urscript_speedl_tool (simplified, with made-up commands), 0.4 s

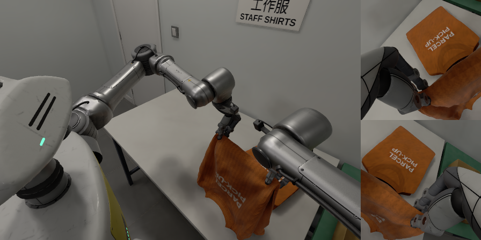R 266 472 299, -27 95 -16, 81 31 50, 3, tips 16 36 135, 25 54 136, 9 56 136, -11 52 131. L 153 473 485, -26 95 -15, -82 -31 -49, 0, tips 17 -39 135, 26 -54 136, 2 -54 135, -11 -50 131. Base. Camera 792, -1 63 78, 100 2 0

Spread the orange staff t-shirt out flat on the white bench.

right: speedl(in_tool([0.000, -0.003, 0.000, 0.00, 0.00, 0.00]), a=5)
right: rq_move(255)
right: set_thumb([0.000, 0.000, 0.000])
right: set_index([0.000, 0.000, 0.000])
right: set_middle([0.000, 0.000, 0.000])
right: set_ring([0.000, 0.000, 0.000])
left: speedl(in_tool([0.000, 0.003, 0.000, 0.00, 0.00, 0.00]), a=5)
left: rq_move(255)
left: set_thumb([0.000, 0.000, 0.000])
left: set_index([0.000, 0.000, 0.000])
left: set_middle([0.000, 0.000, 0.000])
left: set_ring([0.000, 0.000, 0.000])
set_base([0.013, 0.000, 0.000])
